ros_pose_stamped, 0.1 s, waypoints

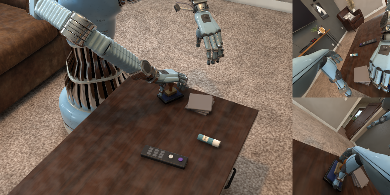R 398 291 38, 0 0 -100, -34 94 0, 91, tips 16 37 128, 25 145 128, 7 144 128, -11 142 124, -28 149 107. L 420 426 220, 0 0 -100, -100 0 0, 108, tips 16 -23 126, 25 -155 127, 6 -155 127, -11 -156 122, -28 -156 103. Camera 1437 -63 926, -74 17 -65, 25 97 -3
right_pose: {position: {x: 0.3975, y: 0.2906, z: 0.0380}, orientation: {x: 0.171, y: -0.985, z: -0.001, w: 0.001}}
right_gripper: {position: 0.0914}
right_thumb: {thumb_x: 0.0161, thumb_y: 0.0368, thumb_z: 0.1279}
right_index: {index_x: 0.0249, index_y: 0.1452, index_z: 0.1277}
right_middle: {middle_x: 0.0066, middle_y: 0.1442, middle_z: 0.1277}
right_ring: {ring_x: -0.0112, ring_y: 0.1417, ring_z: 0.1237}
right_little: {little_x: -0.0284, little_y: 0.1488, little_z: 0.1070}
left_pose: {position: {x: 0.4199, y: 0.4265, z: 0.2199}, orientation: {x: 0.707, y: -0.707, z: 0.000, w: 0.002}}
left_gripper: {position: 0.1080}
left_thumb: {thumb_x: 0.0161, thumb_y: -0.0229, thumb_z: 0.1264}
left_index: {index_x: 0.0249, index_y: -0.1552, index_z: 0.1273}
left_middle: {middle_x: 0.0065, middle_y: -0.1551, middle_z: 0.1273}
left_ring: {ring_x: -0.0114, ring_y: -0.1558, ring_z: 0.1225}
left_little: {little_x: -0.0280, little_y: -0.1557, little_z: 0.1031}

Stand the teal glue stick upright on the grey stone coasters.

right_pose: {position: {x: 0.3973, y: 0.2894, z: 0.0754}, orientation: {x: 0.171, y: -0.985, z: -0.002, w: 0.001}}
right_gripper: {position: 0.1076}
right_thumb: {thumb_x: 0.0160, thumb_y: 0.0260, thumb_z: 0.1269}
right_index: {index_x: 0.0249, index_y: 0.1506, index_z: 0.1277}
right_middle: {middle_x: 0.0066, middle_y: 0.1506, middle_z: 0.1276}
right_ring: {ring_x: -0.0112, ring_y: 0.1510, ring_z: 0.1226}
right_little: {little_x: -0.0277, little_y: 0.1541, little_z: 0.1049}
left_pose: {position: {x: 0.4196, y: 0.4265, z: 0.2191}, orientation: {x: 0.707, y: -0.707, z: 0.000, w: 0.001}}
